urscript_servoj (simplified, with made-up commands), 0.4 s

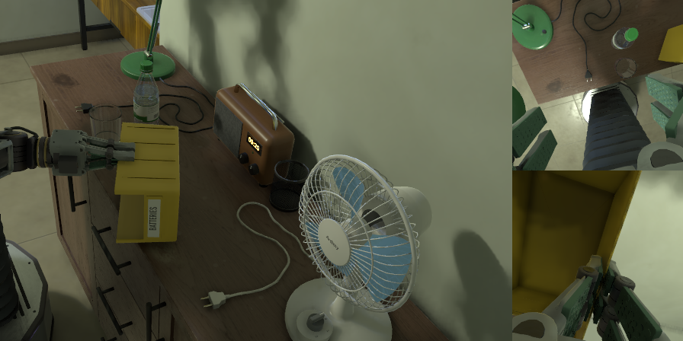R joints -25 66 -34 127 -65 -80 26, 426 -399 165, 90 -43 -1, 1 0 100, 3. L joints 103 21 -86 95 102 -97 75, 508 -24 423, 0 0 -100, 0 -100 0, 112. Torso joints 449. Camera 75 -1289 904, 48 62 -62, 84 -53 12
right: servoj([-0.4374, 1.1491, -0.5949, 2.2087, -1.1298, -1.3988, 0.4484])
right: rq_move(249)
left: servoj([1.7913, 0.3657, -1.5060, 1.6574, 1.7883, -1.6941, 1.3125])
left: rq_move(0)
set_torso([0.449])

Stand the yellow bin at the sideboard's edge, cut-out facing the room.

right: servoj([-0.4515, 1.1810, -0.5737, 2.2452, -1.1142, -1.4171, 0.4412])
right: rq_move(254)
